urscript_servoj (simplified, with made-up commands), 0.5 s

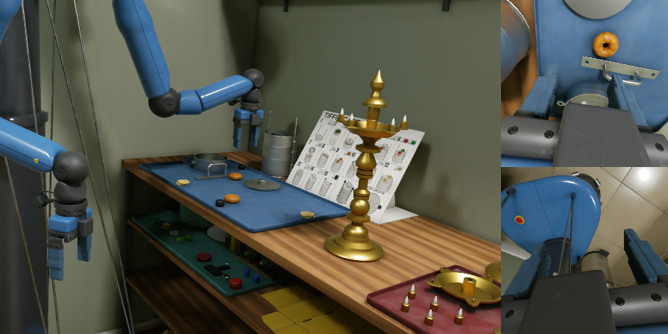R joints 0 -36 111 0 -75 0, 190 -216 799, 0 0 -100, 0 -100 0, 94. L joints 44 15 96 -6 -110 -86, 387 537 973, -5 8 -100, -65 -76 -3, 64. Torso joints 793. Base. Camera 785 -1124 1308, -21 95 -24, 97 24 8
right: servoj([-0.0026, -0.6362, 1.9345, -0.0047, -1.3009, 0.0041])
right: rq_move(0)
left: servoj([0.7594, 0.2636, 1.6726, -0.1024, -1.9151, -1.4968])
left: rq_move(82)
set_torso([0.793])
set_base([0.000, 0.000, 0.0000])

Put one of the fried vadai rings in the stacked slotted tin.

right: servoj([-0.0016, -0.6363, 1.9342, -0.0043, -1.3004, 0.0029])
left: servoj([0.7261, 0.1747, 1.6506, -0.1302, -1.8409, -1.4609])
set_base([0.000, 0.000, 0.0003])
